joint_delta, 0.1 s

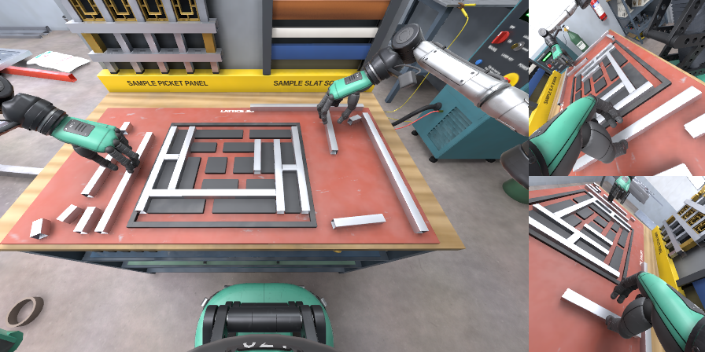R joints 93 39 -74 56 113 -78 -71, 645 -214 67, -1 0 -100, 12 99 0, 30, tips 15 25 124, 24 69 126, 6 69 125, -10 41 66, -21 39 60. L joints 44 73 -26 91 112 -88 -80, 470 372 55, 0 0 -100, -1 100 0, 29, tips 15 -24 124, 24 -69 125, 6 -69 125, -10 -40 66, -22 -39 59. Torso joints 143. Base. Head 0 41. Camera 194 0 425, 55 0 -83, 0 -100 0

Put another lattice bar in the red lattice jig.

R495471504439502479439499t500500500i500500500m500500500l500500500 L500500500501501500500501t500500500i500500500m500500500r500500500l500500500 B500500500
